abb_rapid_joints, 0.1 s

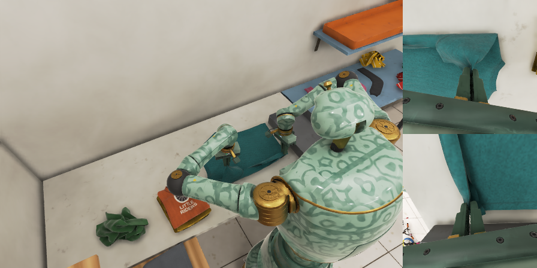R joints 101 35 -120 115 -107 76 -31, 362 -149 845, -23 2 -97, 97 -10 -24, 5. L joints 84 42 -87 116 112 -107 89, 425 159 902, 0 0 -100, 33 95 0, 3. Torso joints 305. Base. Camera -152 554 1914, 59 -29 -75, -50 -86 -6
T_ROB_R: MoveAbsJ [101.5,35.1,-120.4,114.5,-106.8,76.2,-31.0], vmax, fine, tool0;
T_ROB_R: g_MoveTo 4.6;
T_ROB_L: MoveAbsJ [84.0,42.0,-86.8,116.1,111.5,-107.5,89.2], vmax, fine, tool0;
T_ROB_L: g_MoveTo 2.8;
Set_torso [304.6];
Set_base [0.0,0.0,0.0];

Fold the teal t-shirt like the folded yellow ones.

T_ROB_R: MoveAbsJ [101.0,34.8,-120.0,111.9,-104.1,77.0,-34.5], vmax, fine, tool0;
T_ROB_R: g_MoveTo 6.2;
T_ROB_L: MoveAbsJ [83.1,40.2,-85.8,112.0,110.6,-107.0,84.1], vmax, fine, tool0;
T_ROB_L: g_MoveTo 4.4;
Set_base [0.1,-0.1,0.0];
